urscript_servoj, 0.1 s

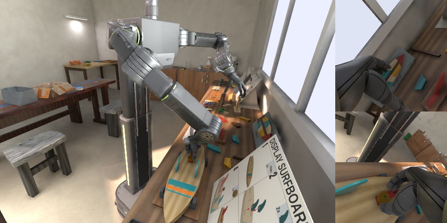R joints 75 25 -123 66 -47 64 55, 440 -142 81, 0 -1 -100, -83 56 -1, 34, tips 13 16 104, 20 62 105, 5 63 106, -8 34 56, -18 33 50. L joints 94 73 -117 134 36 -60 80, 433 254 261, -1 0 -100, -100 -2 1, 81, tips 13 10 103, 18 -89 104, 3 -90 105, -11 -90 102, -24 -88 86. Torso joints 900. Base. Camera 737 -643 517, -61 69 -39, 75 66 2
servoj([1.3067, 0.4322, -2.1446, 1.1439, -0.8194, 1.1227, 0.9609]) # right
rq_move(148) # right
set_thumb([0.013, 0.016, 0.104]) # right
set_index([0.020, 0.062, 0.105]) # right
set_middle([0.005, 0.063, 0.106]) # right
set_ring([-0.008, 0.034, 0.056]) # right
set_little([-0.018, 0.033, 0.050]) # right
servoj([1.6338, 1.2811, -2.0448, 2.3389, 0.6212, -1.0525, 1.3907]) # left
rq_move(0) # left
set_thumb([0.013, 0.010, 0.103]) # left
set_index([0.018, -0.089, 0.104]) # left
set_middle([0.003, -0.090, 0.105]) # left
set_ring([-0.011, -0.090, 0.102]) # left
set_little([-0.024, -0.088, 0.086]) # left
set_torso([0.900])
set_base([0.000, 0.000, 0.0000])

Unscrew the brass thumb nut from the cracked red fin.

servoj([1.3258, 0.6268, -2.1607, 1.3813, -0.7317, 0.7009, 1.3829]) # right
rq_move(146) # right
set_thumb([0.013, 0.016, 0.105]) # right
set_index([0.021, 0.062, 0.105]) # right
set_middle([0.005, 0.063, 0.105]) # right
set_ring([-0.008, 0.033, 0.056]) # right
set_little([-0.018, 0.032, 0.050]) # right
servoj([1.6363, 1.2819, -2.0439, 2.3402, 0.6244, -1.0546, 1.3887]) # left
